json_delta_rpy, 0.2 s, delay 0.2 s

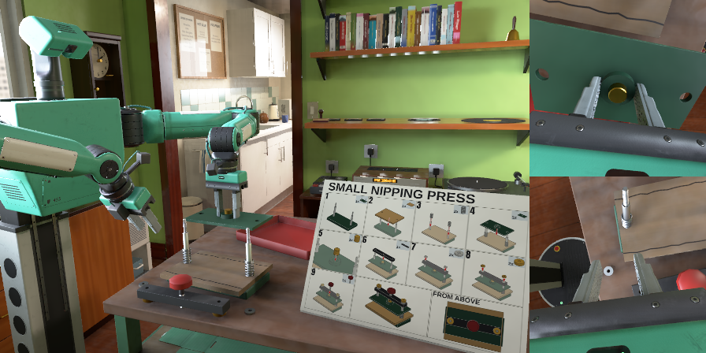R 438 -52 165, -1 57 -82, 100 2 0, 42. L 499 198 136, 0 0 -100, -100 -3 0, 44. Base. Camera 1169 -757 483, -49 85 -21, 87 49 -3

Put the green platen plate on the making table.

{"left": {"position": {"x": -2.1, "y": 5.4, "z": -32.2}, "rotation": {"roll": -0.1, "pitch": 0.0, "yaw": -0.2}, "grip": 0.31}}
